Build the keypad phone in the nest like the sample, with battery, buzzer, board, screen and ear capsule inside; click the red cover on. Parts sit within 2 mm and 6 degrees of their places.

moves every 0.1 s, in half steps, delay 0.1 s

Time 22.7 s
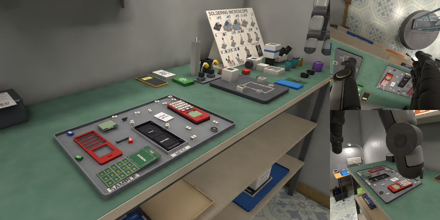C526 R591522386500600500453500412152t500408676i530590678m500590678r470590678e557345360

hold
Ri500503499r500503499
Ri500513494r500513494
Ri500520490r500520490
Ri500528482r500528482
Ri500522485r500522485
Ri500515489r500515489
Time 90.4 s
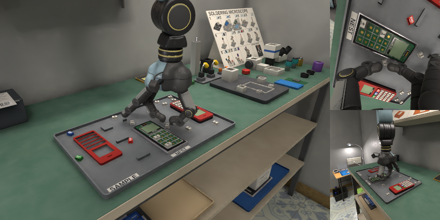C526 R503580395497600501411497545011t500482658i530620661m500516660r470624657e485399373

R500512500t500505500m500495500
R500508502i500503497m500495500
Rt500505500m500495500
Rt500504500m500495500
Rt500500499m500498498r500499501
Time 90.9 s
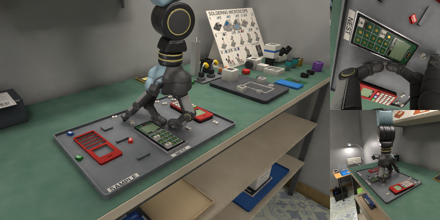C526 R503583395497600501411497545003t500486658i530620661m500512661r470624657e486401373

Ri500502498m500498498r500498502
Ri500501499r500497502
hold
R500496500
R500488500i500502498r500497502
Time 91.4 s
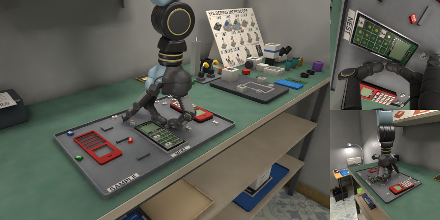C526 R503583395497600501411497545003t500485658i530619662m500511660r470621660e486401373

R500480498500506498500
R500474496500514498500
R503474490500534500500
R504478486500556500500
R506484485500578500500
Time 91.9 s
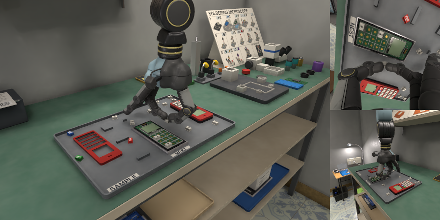C526 R504578394498600502417497556003t500485658i530617664m500511660r470619662e486396373

R506490481500590500500
R505496478500594502500
R507498479500596500500
R507500479500596500500
R505500478500596500500
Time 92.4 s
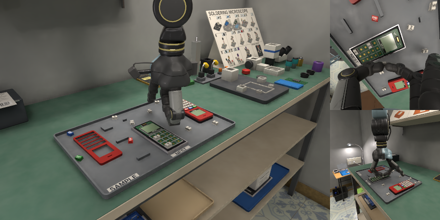C526 R505575390500600503486497599003t500485658i530616664m500511660r470618662e492391374

R506500481500596500500
R506500481500594502500
R507500479500594502500
R506500481500596500500
R506500481500596500500
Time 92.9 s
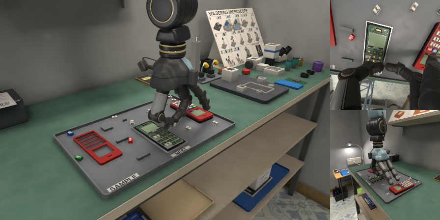C526 R507575384502600502570497571003t500485658i530616664m500511660r470618662e496390376

R504500480500594500500
R506500481500594500500
R506500481500596500500
R506502481500596500500
R506502483500592500500
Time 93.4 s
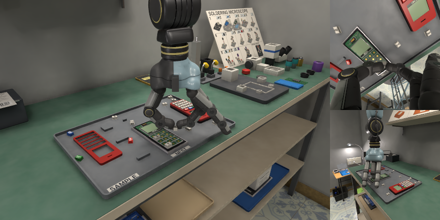C526 R509575378504600500599496487003t500485658i530616664m500511660r470618662e501390377

R506506485500582500500e521506507
R506508487500566502500e519508506
R503510490500542502500e515510506
R501510494500522500500e509512505
R500512498
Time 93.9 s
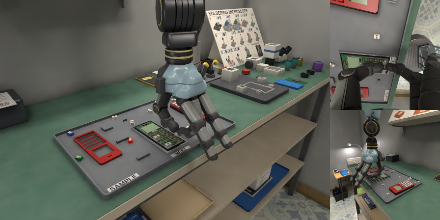C526 R510577375502600497568497427003t500485658i530616664m500511660r470618662e506392379

R500510500500502500500
R500506500
R500504500
R500502500500500500500
hold
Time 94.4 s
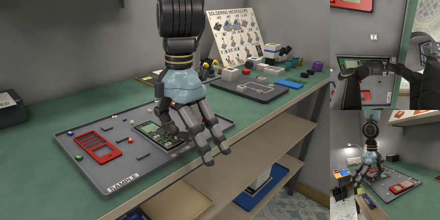C526 R510579374502600497565496424003t500485658i530616664m500511660r470618662e507394379

hold
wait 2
R502504498
R502508498
hold
R500504500i500503497m500499500
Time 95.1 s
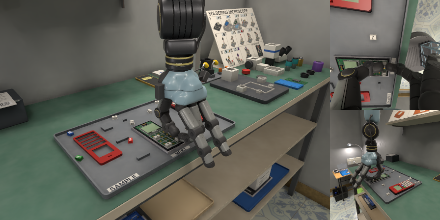C526 R510580374502600497565496424003t500485658i530616664m500511660r470618662e507395380

Ri500501499m500499500
Rt500499500i500501500m500501500
hold
Rt500498500m500502500
Ri500505496m500503500r500503498
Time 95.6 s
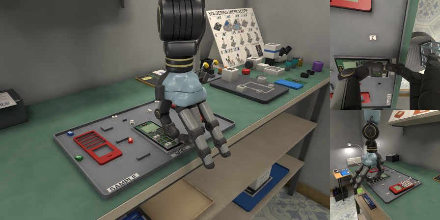C526 R510581374502600497565496424004t500484658i530615665m500511660r470618662e507396380

Ri500506495m500503500r500504497
Ri500507495r500505496
Ri500505496
Ri500503497
R500498500t500499500m500502500
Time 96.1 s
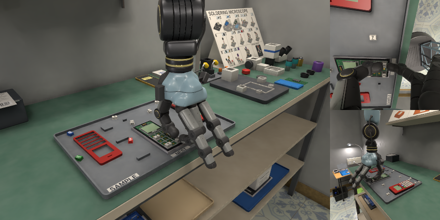C526 R510581374502600497565496424008t500483658i530623658m500515660r470623658e507396380

R500492500t500497500i500501499m500503500r500501499
R500482500
R501474510500496500500
R501470526500490500500
R499472556498476498500
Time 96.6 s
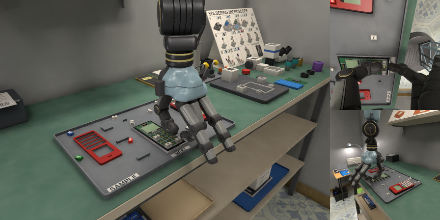C526 R510577375502600497566496425013t500481658i530625657m500517660r470624657e507392379

R498478586498464498500
R497484606498458498500
R500488613498456498500
R500494615498454498500e519516508
R498498615500452498500e525524511
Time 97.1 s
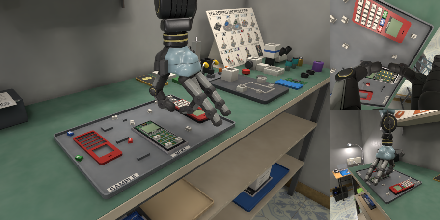C526 R510572398505600497586494450014t500480658i530625657m500518660r470624657e507389378

R498504613500454498500e527534513
R497510610500454498500e527542513
R499516609500456498500e527552513
R498524597502460498500e527560513
R500532566502472498500
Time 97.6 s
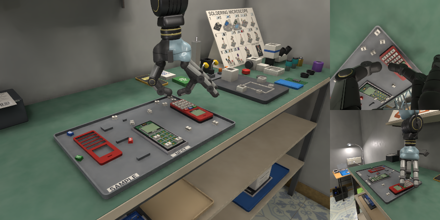C526 R510574429508600498599492492014t500480658i530625657m500518660r470624657e514400382

R500534536502486500500
R498524514
R498512504502500500500
hold
hold
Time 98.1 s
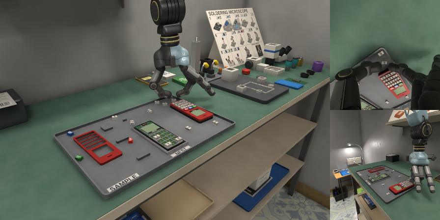C526 R510580439509600500599491506014t500480658i530625657m500518660r470624657e517411384

hold
hold
hold
R500506498
R502512496t500503500m500498500
R502512498t500505500m500495500
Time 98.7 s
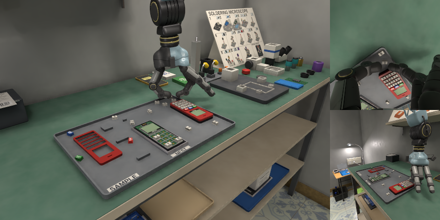C526 R510581439509600500599491506014t500480658i530625657m500518660r470624657e517411384

R500508500t500502500i500498502m500498499r500498502
Ri500500499m500499500r500501500
Rm500499500
Ri500499501m500498500r500498502
R500500500i500500499r500495504
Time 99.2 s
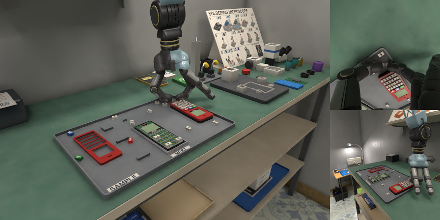C526 R510583439509600500599491506009t500483658i530622660m500515660r470625657e517413384

Rt500503500i500504496r500500499
Rt500501499i500502498r500499500
R500494500i500499501r500500501
R500488498500498500500t500500499i500496503
R499472490500496500500i500496504m500498499r500498503
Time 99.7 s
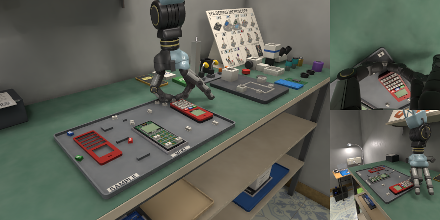C526 R510583439509600500599491506008t500483658i530623658m500514660r470622658e517412384

R499460474500492500500t500501500r500496503
R499458445500484500500i500498502r500499501
R496466415500476502500i500500499
R496476397500470502500
R497484391498468502500
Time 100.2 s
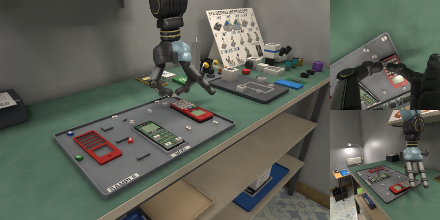C526 R509574427508600502598492518008t500483658i530618663m500514660r470618663e515398382

R497494391498468502500
R497500391498468502500
R497504389498468500500
R495506393498468500500
R496514397498468500500
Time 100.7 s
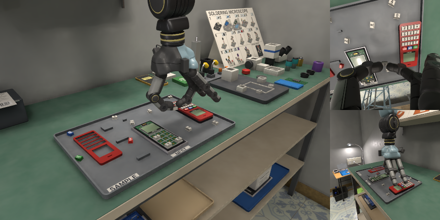C526 R509572398506600503588493547008t500483658i530615665m500514660r470621661e504388377

R499520405498472502500e430518479
R498522433498482502500e445526485
R498524464498490500500e470526494
R502520486
R500514496
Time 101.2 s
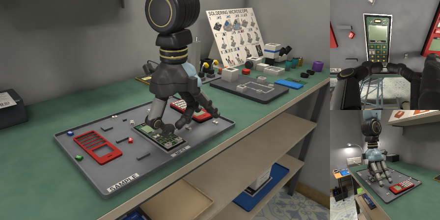C526 R508577377504600503576495565008t500483658i530615665m500514660r470621661e488393373

R498506500500500500500
R498504498
R500502500
hold
hold
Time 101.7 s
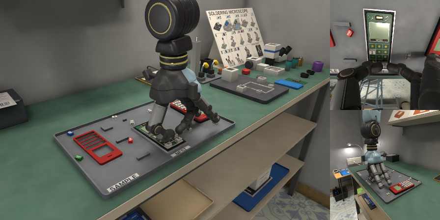C526 R508579376504600503576495565008t500483658i530615665m500514660r470621661e488395373

hold
hold
R500504502
R502508502
hold
R500504502i500505496
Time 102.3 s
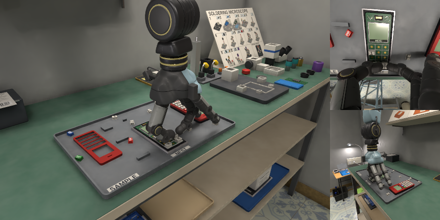C526 R508580377504600503576495565008t500483658i530615665m500514660r470621661e488396374

Rt500501500i500502499m500499500
Rt500499500i500501500m500501500
hold
Rt500498500i500499501m500502500
Rt500497500i500503498m500503500r500502499
